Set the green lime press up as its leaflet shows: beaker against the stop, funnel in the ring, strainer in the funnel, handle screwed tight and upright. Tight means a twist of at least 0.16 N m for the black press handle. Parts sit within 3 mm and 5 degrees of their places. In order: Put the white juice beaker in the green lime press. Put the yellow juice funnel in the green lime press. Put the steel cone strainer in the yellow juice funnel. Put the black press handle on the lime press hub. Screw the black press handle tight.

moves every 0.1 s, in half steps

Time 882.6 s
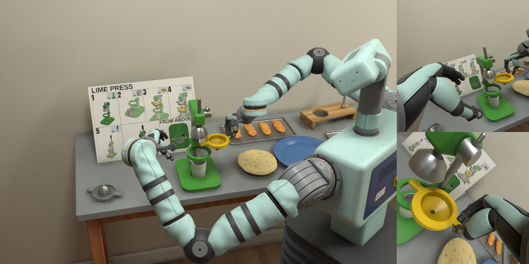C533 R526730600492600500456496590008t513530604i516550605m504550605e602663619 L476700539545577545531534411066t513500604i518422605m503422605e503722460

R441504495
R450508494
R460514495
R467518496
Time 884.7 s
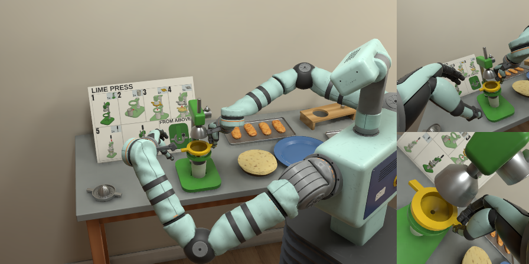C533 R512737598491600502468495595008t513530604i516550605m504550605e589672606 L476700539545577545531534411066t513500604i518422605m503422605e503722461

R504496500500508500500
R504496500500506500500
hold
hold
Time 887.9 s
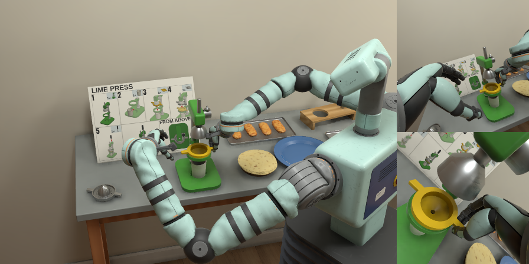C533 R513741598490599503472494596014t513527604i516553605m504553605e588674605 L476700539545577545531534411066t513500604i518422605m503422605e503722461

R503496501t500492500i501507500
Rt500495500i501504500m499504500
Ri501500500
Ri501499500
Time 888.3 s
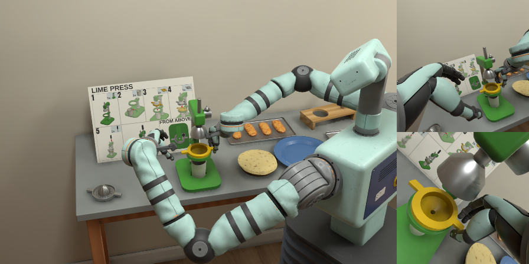C533 R513741598490599503472494596025t513520604i518558605m503558605e588674605 L476699539545577545531534411066t513500604i518422605m503422605e503722461

hold
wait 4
R507496500
R523490503
R540482509e518470520
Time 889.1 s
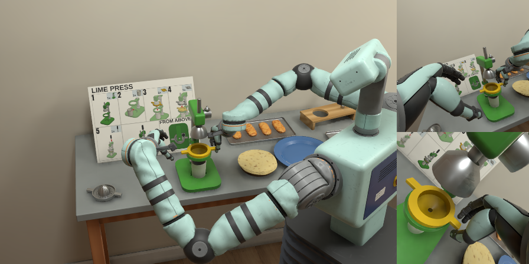C533 R515740599490599503472494596025t513520604i518558605m503558605e589673607 L476700539545577545531534411066t513500604i518422605m503422605e503722461

R559476519
R578470527
R594468538
R604466548
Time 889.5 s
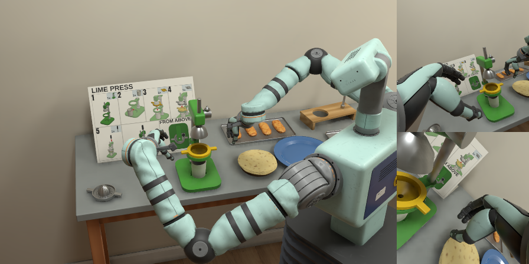C533 R533734606489599503472494596025t513520604i518558605m503558605e600663617 L476699539545577545531534411066t513500604i518422605m503422605e503721461

R609470553
R609470553e594470552
R610470554e603476547
R610472554e610478538
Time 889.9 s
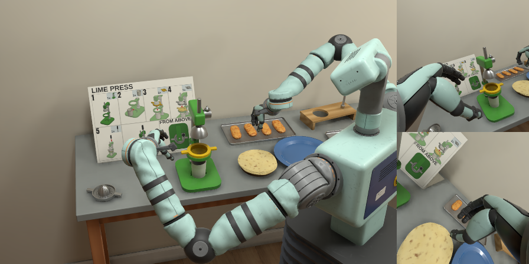C533 R556728617489599503472494596025t513520604i518558605m503558605e622655629 L476699539545577545531534411066t513500604i518422605m503422605e503722461

R608472555e616482530
R608470555
R608470555
R604474553
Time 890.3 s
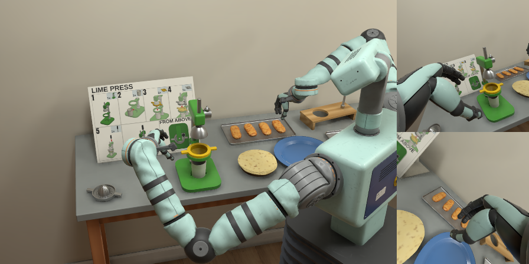C533 R579722629489599503472494596025t513520604i518558605m503558605e650652634 L476699539545577545531534411066t513500604i518422605m503422605e503722460

R590478545501502497500
R567482533
R535488517
hold
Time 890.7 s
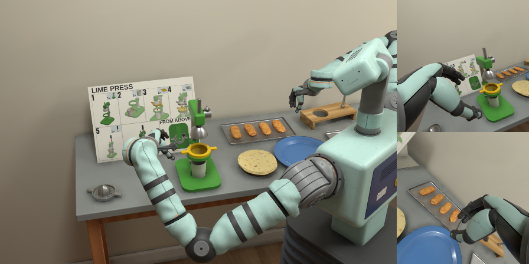C533 R591719635490599503472494596025t513520604i518558605m503558605e669653631 L477699539545577545531534411066t513500604i518422605m503422605e503722461

R501498502
hold
B501501500
B504506498
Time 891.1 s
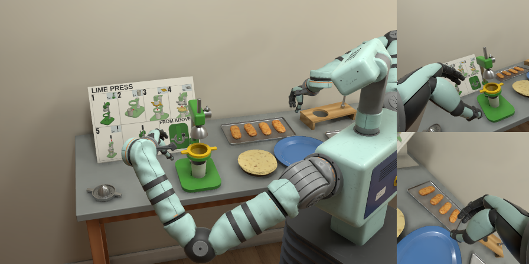C533 R590719635491600503473494596025t513520604i518558605m503558605e669653631 L476699539545577545530534411066t513500604i518422605m503422605e502722461

B511516496
B518528493
B525538490
B530545488
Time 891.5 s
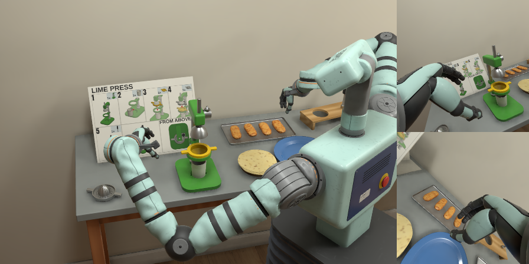C533 R578719633490599504475494597025t513520604i518558605m503558605e658652628 L461699540546577544528534410066t513500604i518422605m503422605e488722461

B532549488
B532549488
B531546488
B527541489
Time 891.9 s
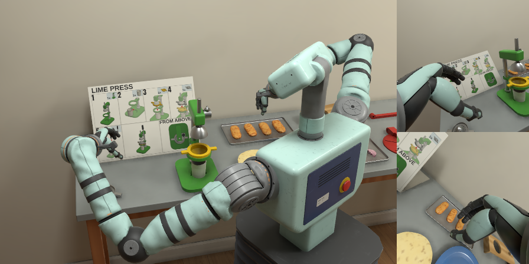C533 R556719630491600504479494598025t513520604i518558605m503558605e638653622 L436700541548577542525534409066t513500604i518422605m503422605e461722461

B522533491
B515522494
B507510497
hold
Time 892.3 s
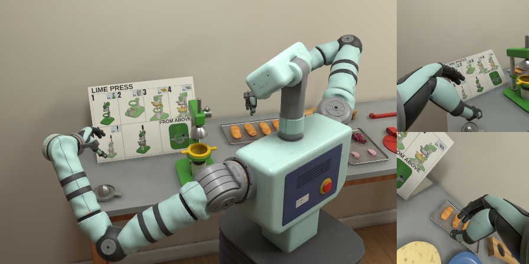C533 R548719630492600504480494598025t513520604i518558605m503558605e628653619 L426700543549577541524534409066t513500604i518422605m503422605e448722462

hold
hold
R496498498
hold
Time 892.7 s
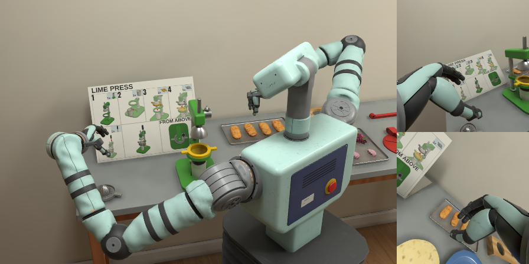C533 R550719630491600504480494598025t513520604i518558605m503558605e628652620 L428699543549577541523534409066t513500604i518422605m503422605e448722463

hold
hold
hold
hold
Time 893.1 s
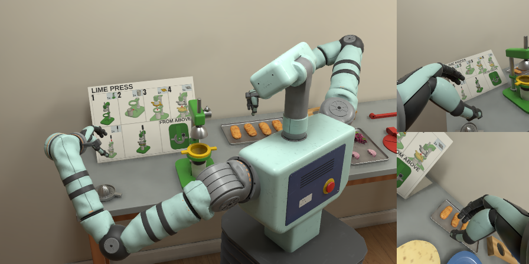C533 R549719630491600504480494598025t513520604i518558605m503558605e628653620 L428699543549577541523534409066t513500604i518422605m503422605e448722462

R534496521500502500500t500498500i500502500m500502500 L495522513498502504500t500498500i500501500m500502500
R561496543500506500500t500493500i500508500m500508500 L480550528494504509500t500492500i500507500m500507500
R582496560500512500500t500493500m500507500 L474568540490508517500t500487500i500512500m500512500
R598494569499518498500 L471580546485512527500t500488500i500512500m500512500
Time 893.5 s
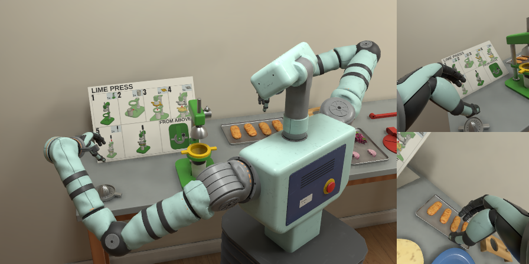C533 R563719640491600504487495599038t513515604i518565605m503565605e641656615 L423712549543583534516531406048t513491604i518431605m503431605e448724468

R605494571498524497500 L471586549480514535500t500489500i500511500m500512500e499510562
R602494571499528498500 L470586548479516541500t500498500i500501500m500501500e503512564
R602494571501530497500 L470586548480516545500t500492499i500505499m501502499e507512563
R602492571499534496500 L470586548481516547500t500498500i500504500m500503500e512514560
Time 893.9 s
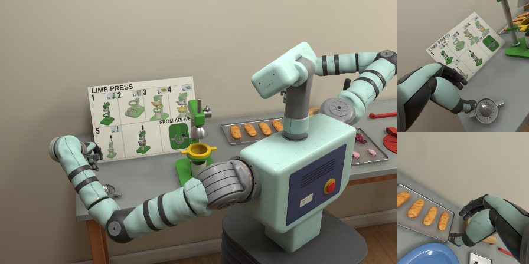C533 R586718656494600504508496600040t513513604i518566605m503565605e655660605 L415732560519597517496518402033t513483604i518438605m503437605e449726481

R600492572499536496500 L470588545486516546500t500497500e517518556
R600494572499536496500 L470590545489516544500t500496500i500503500m500502500
R602494571498536497500 L471590542492512537500t501487497i500508498m500504499
R600492572498538497500 L471586539495508528500t500499500i500502500m500501500
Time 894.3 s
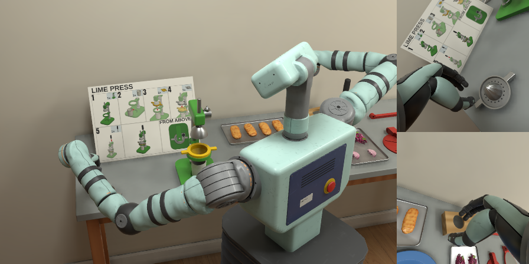C533 R609717672497600503534498594040t513513604i518566605m503565605e660662601 L408753569493599509482507402019t513475603i518445604m503442605e452729493

R600492572498538497500 L476574529497506517500t500503501i500498501
R599492570501536497500 L484554519498502508500i500496501
R599492570501534497500 L491528508
R600492572498532497500
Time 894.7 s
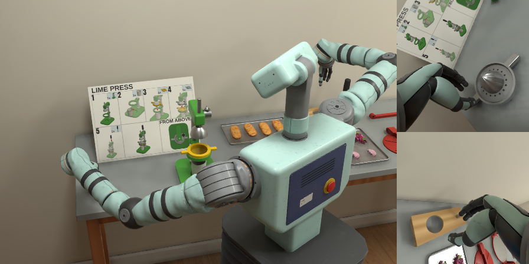C533 R631716688498600501558500581040t513513604i518566605m503565605e658662604 L404763574488599508480505402026t513480605i518441605m503441605e454730499

R600492572499528498500 L501498497
R597496571501526497500e453498542 L501498497501500502500
R597500571501520497500
R592502570503514498500
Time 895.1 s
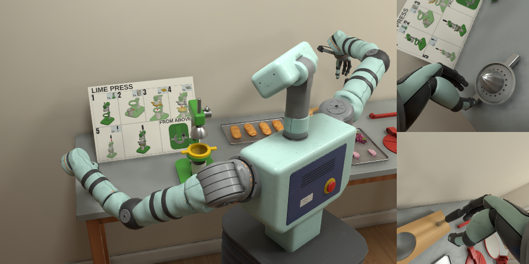C533 R654717704499600499571502570040t513513604i518566605m503565605e649662612 L404763574487599508480505402026t513480605i518441605m503441605e455730498

R576512557503508498500
R555514542
R527508522
hold
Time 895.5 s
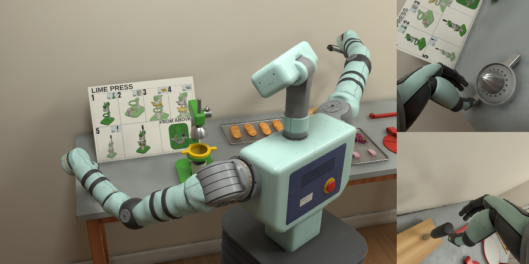C533 R664720712499600500573501569040t513513604i518566605m503565605e638670621 L404763574487599508479505402026t513480605i518441605m503441605e455730498

hold
R497496495
hold
hold
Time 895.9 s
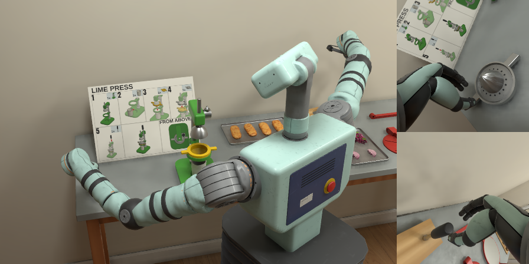C533 R664720712500600500573500569040t513513604i518566605m503565605e638670621 L404763573487599508480505402026t513480605i518441605m503441605e455730498

hold
hold
R497496495
R495496493 L499496496
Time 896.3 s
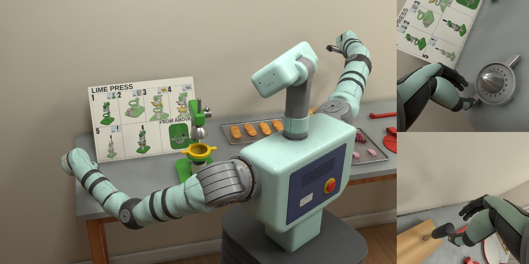C533 R663720712500600500573500569040t513513604i518566605m503565605e638670621 L404763574487599508480505402026t513480605i518441605m503441605e455730498

R495494493
R498494494
hold
hold
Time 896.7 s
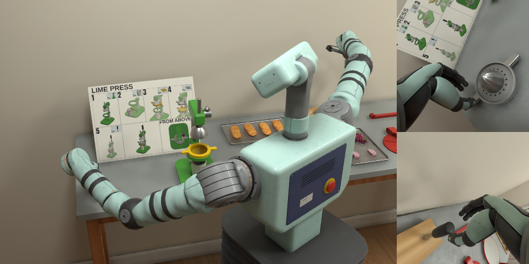C533 R663720711500600500573500569040t513513604i518566605m503565605e639670621 L404763573487599508480505402026t513480605i518441605m503441605e455730498

L495518496
L491536497t500496500i500503500m500503500
L492536498t500493500i500505500m500505500
L494528499i500505500m500505500
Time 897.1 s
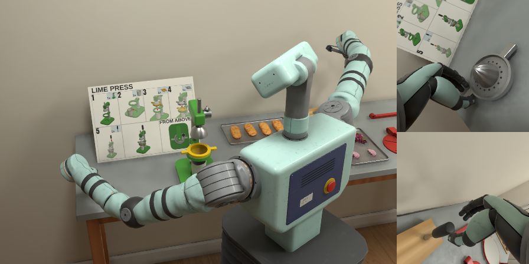C533 R663720711500600500573500569040t513513604i518566605m503565605e639670621 L403770574487599508479505402019t513476605i518445605m503445605e455730500

L498514497t500495500i500505500m500505500
L501502497t500495500i500505500m500505500
Lt500495500i500506500m500505500
Lt500493498i500505499m500502499
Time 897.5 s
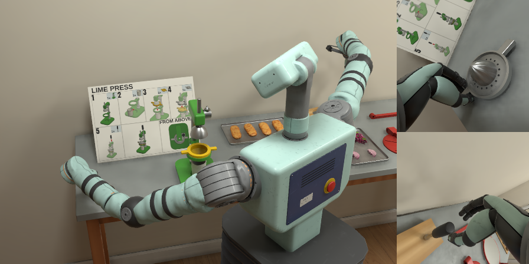C533 R663720711500600500573500569040t513513604i518566605m503565605e639670621 L402771574487599508480505402011t513473605i518449606m503449606e455730500

Lt502478490i499513494m501506496
Lt504467482i499520489m501510494
Lt504470484i499519490
L501496497t505467481i499523488m500512494
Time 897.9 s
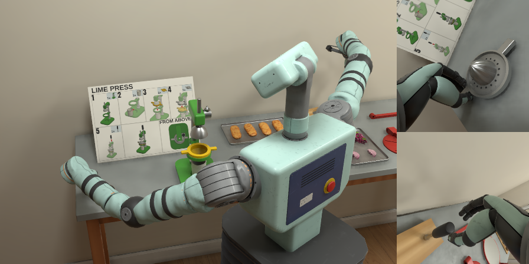C533 R663720712500600500573500569040t513513604i518566605m503565605e639670621 L402771574487599508480505402008t513470604i519450605m504449605e455730500

R499496496 L501488497t505466480i498524488m500513494
L501478497t505465479
L501468497t505466479
L499460496t505467480i498523488
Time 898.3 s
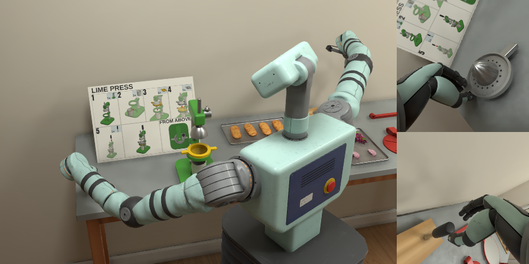C533 R663720711500600500573500569040t513513604i518566605m503565605e639670621 L403767574487599508479505402008t513469604i519450605m503449605e455730500

L499454496t505468482m501512495
L501458497t505469483i498522489
L501474497
L501488497
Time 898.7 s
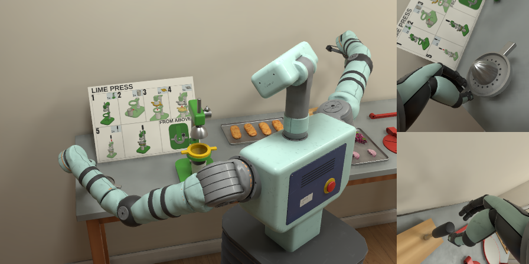C533 R663720711500600500573500569040t513513604i518566605m503565605e639670621 L402760574487599508479505402008t514470604i519450605m503449605e453728499

Lt503470484i498521490m501511495
Lt503471484
L503494498501498497500t503472485m500510495
L526474502501496497500
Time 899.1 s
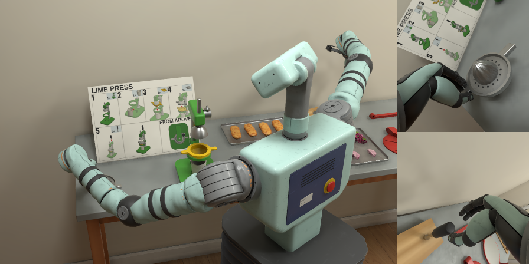C533 R663720712500600500573500569040t513513604i518566605m503565605e639670621 L403759574488599508481505402008t514470604i517449605m504449604e453728499

L548452506501492497500t503471485
L570444510499486496500t504469483i499522489e515526487
L587442513498480494500
L593446516500476493500
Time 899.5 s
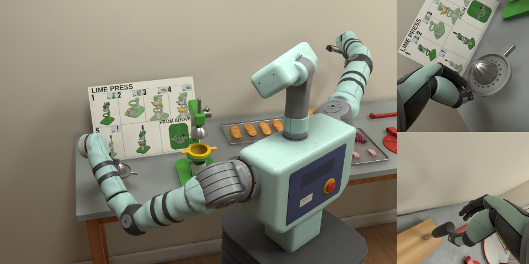C533 R663720711500600500573500569040t513513604i518566605m503565605e639670621 L420747577489599506493505400008t514470604i518450605m503450604e456733495

L596450516502474492500
L596450516502474492500
L595452515502476492500e515510519
L598454515502478492500
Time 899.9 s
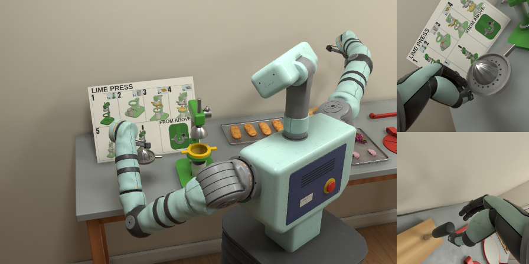C533 R663720711500600500573500569040t513513604i518566605m503565605e639670621 L441737581493600505512506401008t514470604i518450605m503450604e459736496

L599458517502480492500
L597464518501486494500
L596472519501492497500e517500542
L583488518e523506537
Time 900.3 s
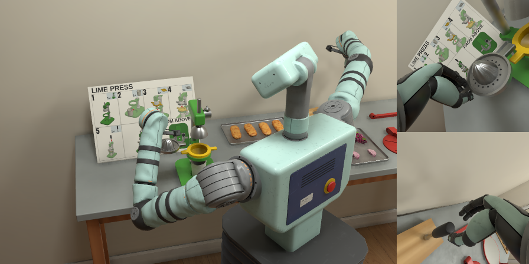C533 R663720712500600500573500569040t513513604i518566605m503565605e639670621 L462731585494600505522507403008t514470604i518450605m503449604e462736503

L570502517
L565508516
L558508514
L551506511
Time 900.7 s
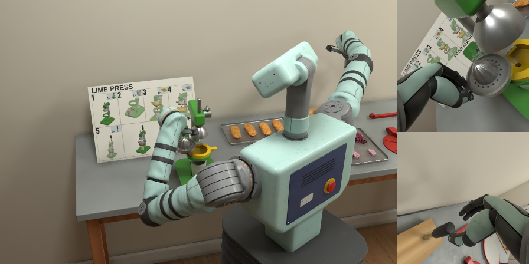C533 R663720712500600500573500569040t513513604i518566605m503565605e639670621 L475734589495600505522506403008t514470604i518450605m503450604e467738509

L544502508
L539500507
L536502507
L532504505
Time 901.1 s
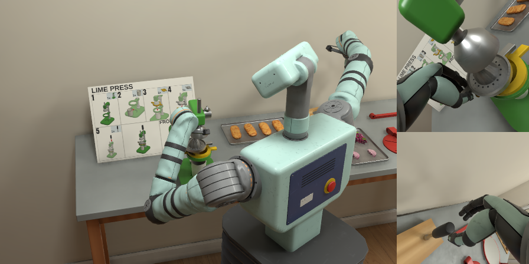C533 R663720712500600500573500569040t513513604i518566605m503565605e639670621 L485735592495600505522506403008t514470604i518450605m503450604e471739513

L528504502
L516502499
hold
hold
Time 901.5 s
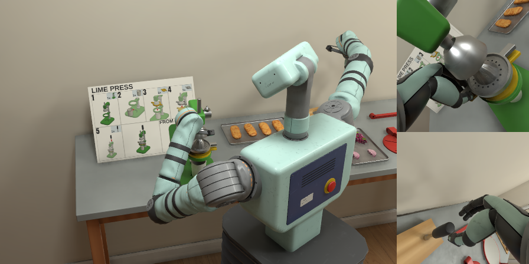C533 R663720712500600500573500569040t513513604i518566605m503565605e639670621 L487736592495600505522506403008t514470604i518450605m503450604e472740514

hold
Lt503469483m501510496
hold
L502498499501502497500
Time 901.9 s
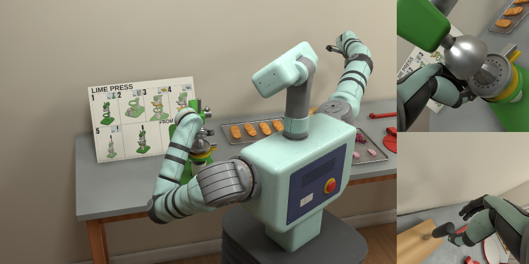C533 R663720712500600500573500569040t513513604i518566605m503565605e639670621 L487736592495600505522506403008t513470604i518450605m504449604e472740514

L502500499501504497500
L499504498501504497500
L498506497501502497500
L498508497499500496500t503470484
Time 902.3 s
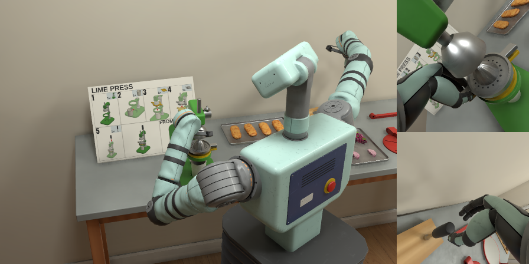C533 R663720712500600500573500569040t513513604i518566605m503565605e639670621 L487738592498600505520505402008t513470604i518450605m504449605e472741512

L499508496
L501504497501500497500
hold
hold
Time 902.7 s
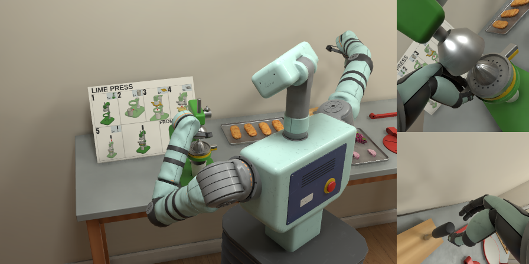C533 R663720712500600500573500569040t513513604i518566605m503565605e639670621 L487739592499600505520505402008t513470604i518450605m504449605e472741512

hold
R499518496 Lt501484494i499512496m500505498
R498542497t500503500i500498500m500497500 Lt501500500i500501500m500501500
R498544497t500509500i500492500m500491500 Lt500501500i500499500m500499500
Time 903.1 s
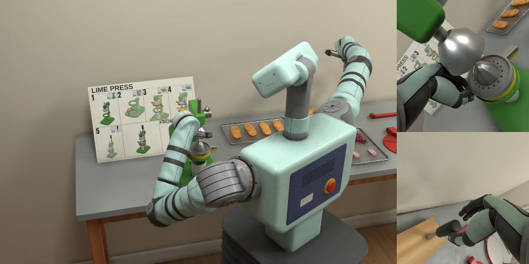C533 R663726712500600500573500569037t513515604i518565605m503564605e638672621 L487739592499600505520505402011t513472604i518449606m504449605e472741512

R499532496499500498500t500511500i500488500m500489500 Lt500501500i500498500m500498500
R499514496t500504500i500498500m500499500 Lt500501500i500498500m500497500
R498500494t501516496i500491498m500495498 L499496496i500497500m500497500
Rt503529488i499482494m500490496 Lt500508500i500493500m500493500
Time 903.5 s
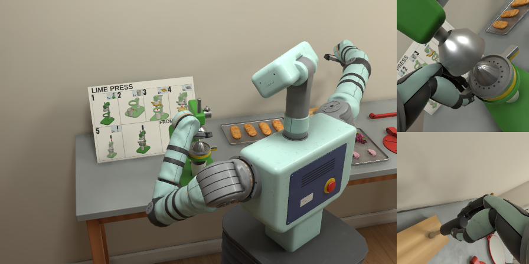C533 R663730712500600500573500569020t513525604i518557605m503557605e638674622 L487739592499600505520505402016t513473604i519446605m504445605e472741512

Rt504532485i499478492m500487495 L497496495m500495500
L483492492i499497500
Rt504530486i499477491 L465484488e488496493
Rt504529487i499478492 L448472480502502499500
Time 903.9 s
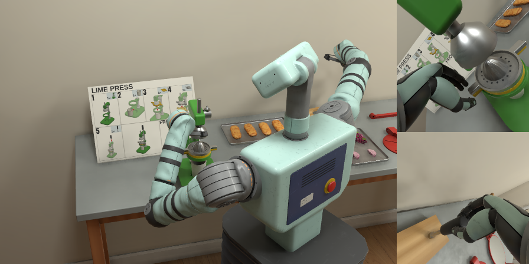C533 R663730712500600500573500569018t513526604i517557605m502555605e638674622 L482737591500600505520505402027t513480604i518441605m504441605e471741511

Rt503527488i499479492m501490496 L439460471504506495500
Rt503525490i500481494m501491497 L437446461512516482500
R499494496t502522491i500483494m501492497 L437438451518526470500e466490453
R499484496t502520492i500484495m501493498 L442438447521530466500t499500500e471492457
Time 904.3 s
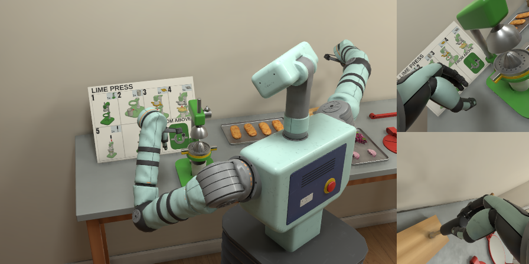C533 R663729712500600500573500569018t513526604i518557605m503555605e638674622 L469725583517598514507513401027t513481604i518441605m504441605e463738503

R499472496t501519494i499486496 L451440449520532462500e473488465
R499458496t501517494i499487496m501494498 L454442451519532460500e474482472
R499450496t501516494 L453440452517532461500e471474479
R499466496t501518494 L449436447514532461500e465464480
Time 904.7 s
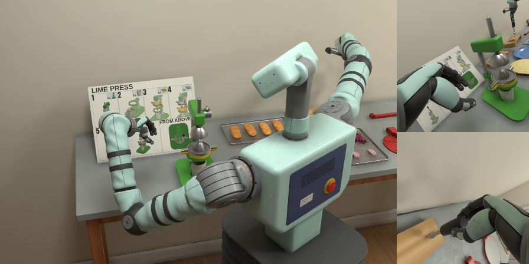C533 R663721712500600500573500569019t513525604i518556605m503555605e638671621 L459712573548586519489528405027t512481604i518441605m504441605e456734496

L450432445511528463500e462456480
R499494496t502521492i499486495m501493497 L457438452507518475500e466456482
Ri499485495 L467450462503508491500e473462485
L484472477501504497500
